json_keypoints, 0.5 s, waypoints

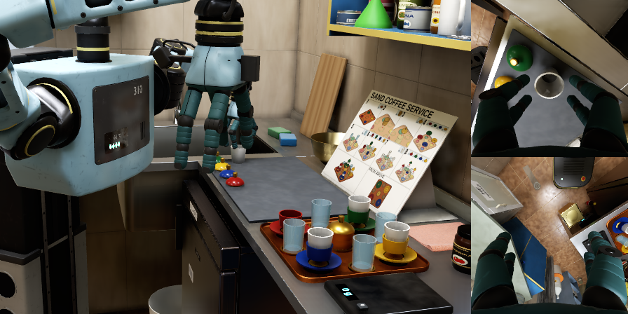R 423 -265 335, 0 0 -100, 0 100 0, 112, tips 19 -66 131, 19 66 131, -19 66 131, -19 -66 131. L 66 757 77, 0 0 -100, 37 93 0, 58, tips 18 37 131, 19 -37 131, -19 -37 131, -19 37 131. Base. Camera 709 -939 526, -35 90 -27, 93 37 3
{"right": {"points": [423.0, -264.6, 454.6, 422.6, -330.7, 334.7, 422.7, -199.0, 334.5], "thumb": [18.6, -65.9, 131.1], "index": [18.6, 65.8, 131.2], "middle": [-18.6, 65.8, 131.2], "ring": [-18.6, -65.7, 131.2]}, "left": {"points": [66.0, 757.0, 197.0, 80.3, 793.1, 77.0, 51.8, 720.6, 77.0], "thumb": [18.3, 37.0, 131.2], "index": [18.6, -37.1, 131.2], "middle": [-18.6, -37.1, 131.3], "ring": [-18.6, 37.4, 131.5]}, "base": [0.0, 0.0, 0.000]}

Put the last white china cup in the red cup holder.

{"right": {"points": [423.0, -264.7, 454.6, 422.5, -330.7, 334.7, 422.7, -199.0, 334.5], "thumb": [18.6, -65.8, 131.2], "index": [18.6, 65.7, 131.2], "middle": [-18.6, 65.7, 131.2]}, "left": {"points": [66.2, 756.5, 177.4, 77.2, 784.0, 57.4, 55.5, 728.9, 57.4], "thumb": [18.3, 27.0, 131.2], "index": [18.6, -27.5, 131.2], "middle": [-18.6, -27.6, 131.3], "ring": [-18.6, 28.1, 131.5]}, "base": [0.1, 0.0, 0.000]}
